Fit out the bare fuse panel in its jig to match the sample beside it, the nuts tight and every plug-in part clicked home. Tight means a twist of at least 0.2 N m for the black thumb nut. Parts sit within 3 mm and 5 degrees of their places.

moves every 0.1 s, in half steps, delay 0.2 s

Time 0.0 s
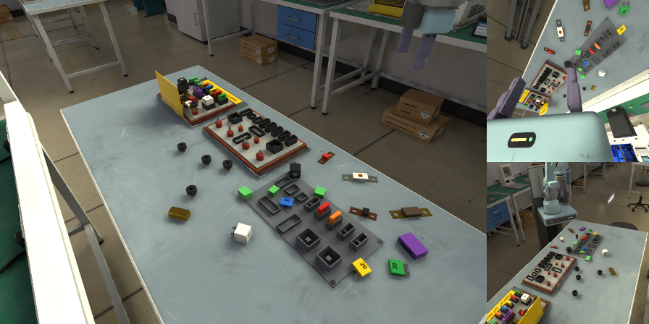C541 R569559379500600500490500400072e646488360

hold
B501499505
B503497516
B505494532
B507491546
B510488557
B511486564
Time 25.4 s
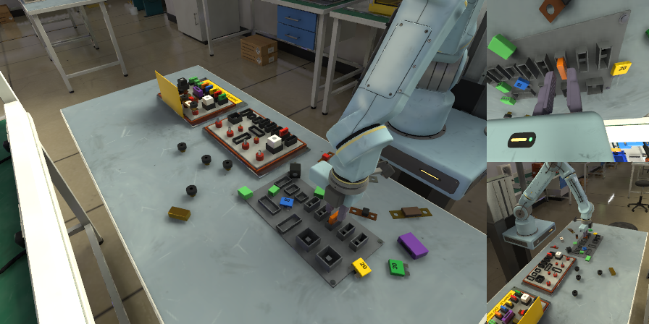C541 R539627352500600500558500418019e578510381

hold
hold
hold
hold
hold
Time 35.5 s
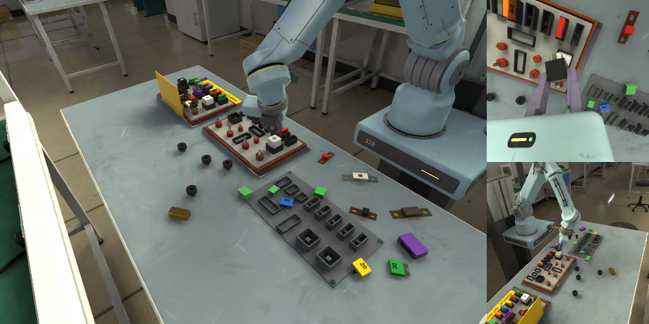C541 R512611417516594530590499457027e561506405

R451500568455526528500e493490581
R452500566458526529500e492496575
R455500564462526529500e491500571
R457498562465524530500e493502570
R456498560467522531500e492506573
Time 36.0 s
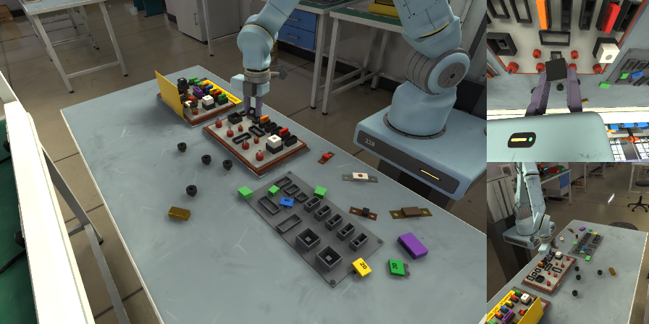C541 R499611435493599487577497436027e558502430

R458500559470522532500
R459508556472522531500
R462516553475520528500
R473524535484512520500
R489528511493506509500
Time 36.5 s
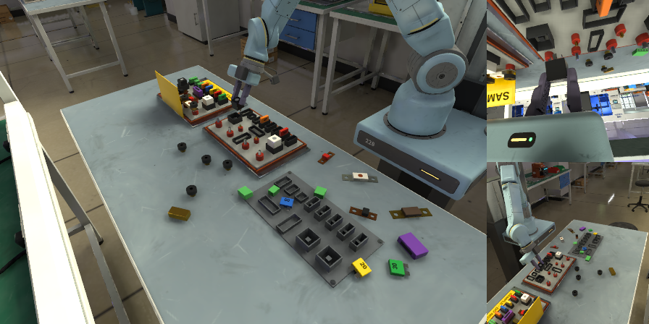C541 R487612452461585466562497422027e556504452

R497520499
R499508498
hold
hold
hold
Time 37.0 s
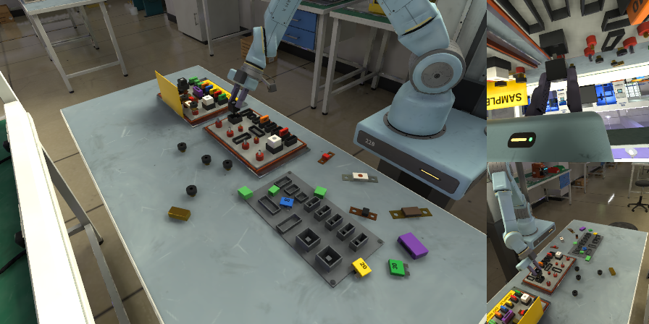C541 R484617455454581464558497419027e554508462

hold
R500506500499498503500
R500512500
R500516500
R500520500
R501524502
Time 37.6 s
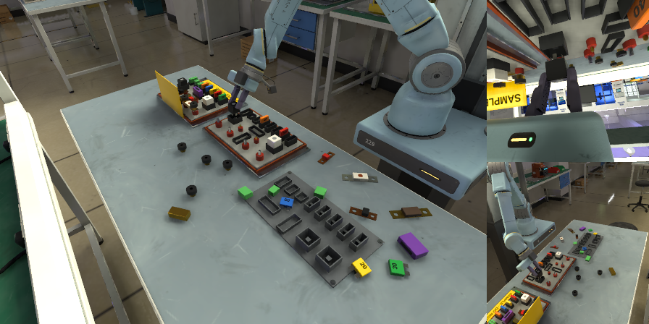C541 R484618455453580463559497419027e553509464

R501524502
R500522500
R500526500
R500524500
R500518500
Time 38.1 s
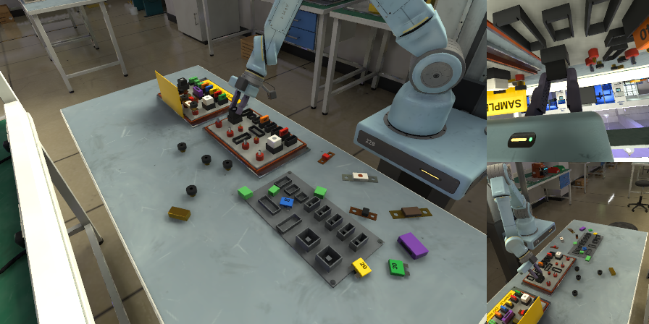C541 R484623455452580463559498419027e551512466

R500506500
R500500500
R500498500
hold
hold
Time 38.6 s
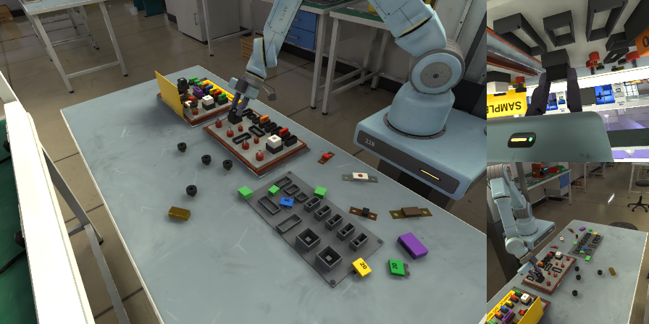C541 R484624455453580463559498420027e550513467

R500500500500500500512
R501500497
R503502497
R504498494
R503484497
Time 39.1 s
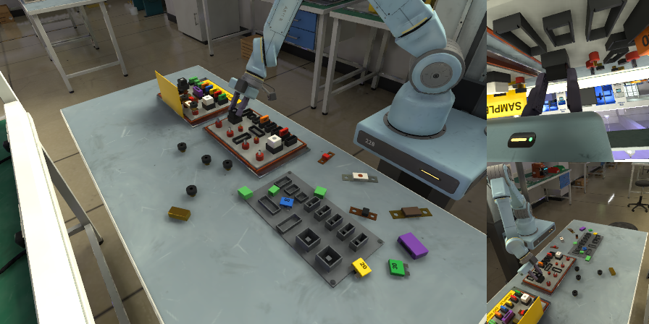C541 R484624455453580463559497419037e550513466

R502466495
R509456485504506494500
R516454471509512485500
R520470461513516479500
R524490459514520477500
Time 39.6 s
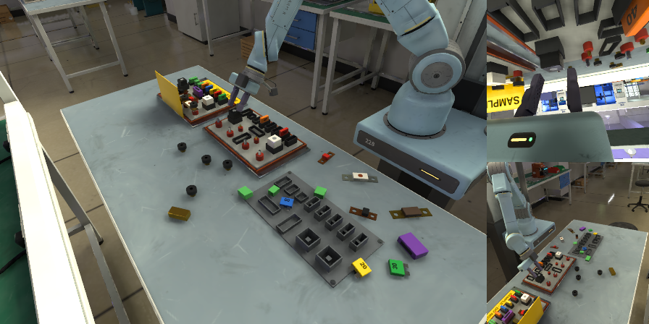C541 R486618453454581465558497418039e554508462

R527500456514520477500
R528502453512520477500
R527504452511520476500e505498413
R528506449510520472500e504502416
R530508448512522471491e502508417
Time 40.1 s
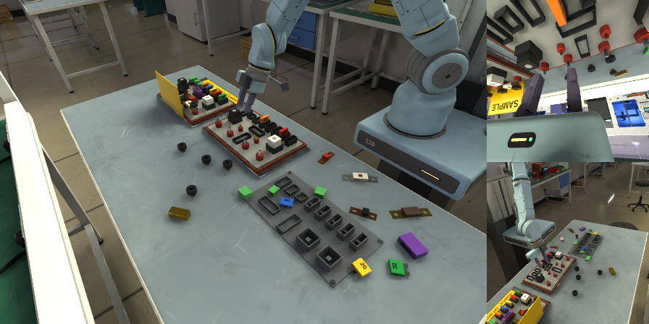C541 R493614442467593482542497409039e558501438

R536510441512526467500e503512419
R542508430512530460500e501516424
R549508421509532455500e497522425
R553510415506534452500
R555510410502536449500
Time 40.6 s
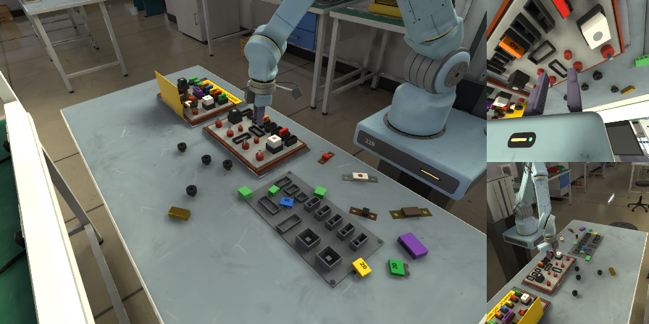C541 R502615426494600496519497402030e559503416

R556508405499536446500
R555506403496536445500
R554506401493536447500
R552504402487536449500
R552504402484536451500
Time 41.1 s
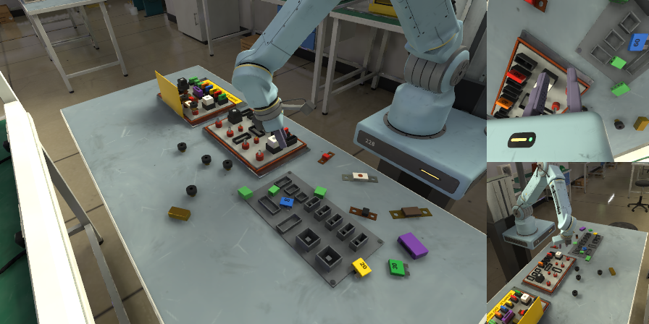C541 R517617401539592492484499401030e555512401

R546512409481534456500
R537524424482528462500
R524534449485520476500
R510534476
R502524495497502497500
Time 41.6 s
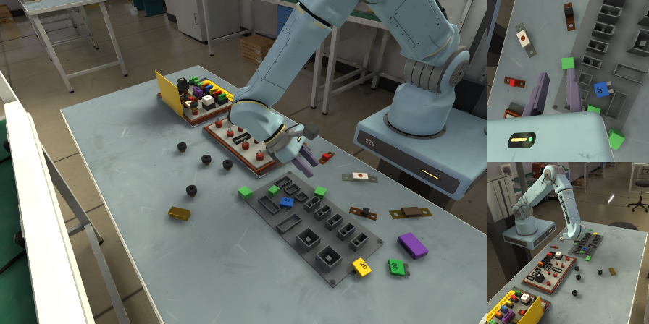C541 R530620376566566465454500411030e547522397

R500512500
R500504500
hold
hold
R501510502
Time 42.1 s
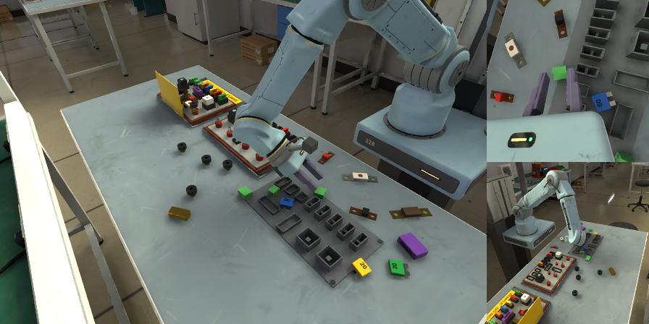C541 R531625373568562461450499413030e544527396

R503526503499496498500
R503532503
R503532503500498500470e490524487
R503520501
R500508500
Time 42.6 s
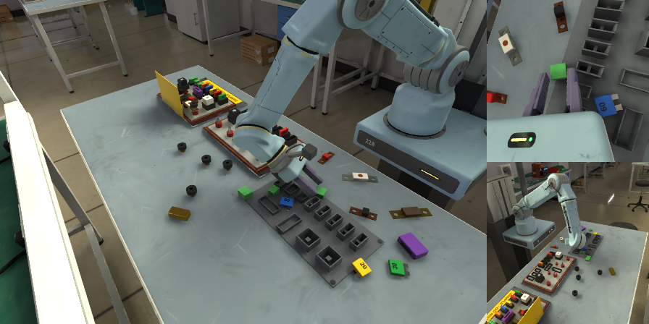C541 R532631374569561462452499412030e542530395

R499502503
hold
hold
R500486500
R500468500
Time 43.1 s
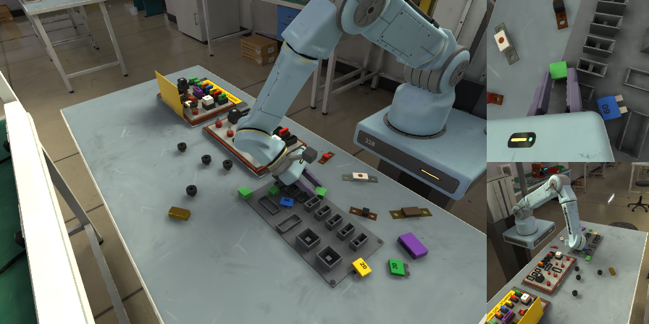C541 R532632374569561462452499412025e541532394

R501450502
R501442502
R500440500
R499442503500496500500
R493450520506482508500
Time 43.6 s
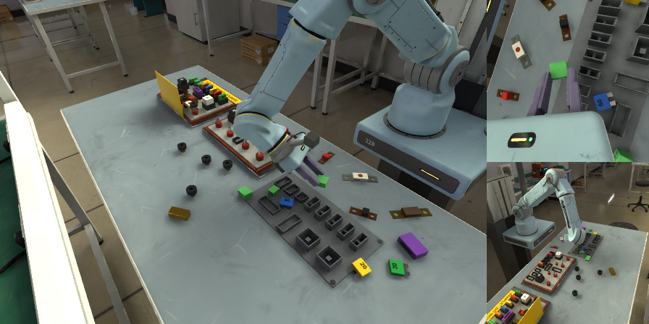C541 R532621374569562462452499412025e545525396

R486460543508466518500
R481480562509452527500
R476498573508442534500
R473504576505436537500
R472504577501436539500
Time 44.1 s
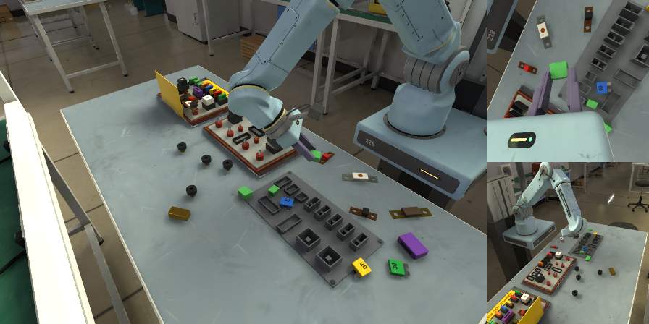C541 R529611385566574485479499402025e552515400

R470504573497438538500
R471504571492436538500
R469504571487436536500
R470504569484436535500
R470502567481436532500
